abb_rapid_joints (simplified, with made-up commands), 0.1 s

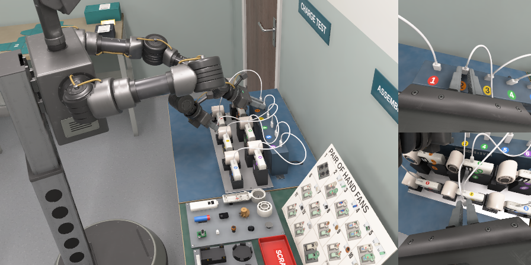R joints 100 22 -122 125 -64 -45 -1, 531 -165 137, 61 6 -79, 17 -98 6, 10. L joints 79 -12 -111 44 -22 -31 -60, 778 -110 129, 82 -25 -52, -29 -96 0, 15. Torso joints 748. Base. Camera -13 -1439 1105, 29 76 -58, 91 -40 -8
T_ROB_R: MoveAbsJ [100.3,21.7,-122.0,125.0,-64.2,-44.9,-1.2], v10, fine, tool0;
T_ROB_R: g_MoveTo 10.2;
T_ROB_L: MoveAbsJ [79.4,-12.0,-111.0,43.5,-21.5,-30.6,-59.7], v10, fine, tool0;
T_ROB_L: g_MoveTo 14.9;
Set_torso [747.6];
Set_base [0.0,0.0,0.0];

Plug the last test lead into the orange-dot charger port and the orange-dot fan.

T_ROB_R: MoveAbsJ [100.3,21.7,-122.0,124.9,-64.0,-44.9,-1.4], v10, fine, tool0;
T_ROB_R: g_MoveTo 0.1;
T_ROB_L: MoveAbsJ [78.7,-12.8,-111.1,41.5,-21.7,-29.4,-60.2], v80, fine, tool0;
T_ROB_L: g_MoveTo 0.0;
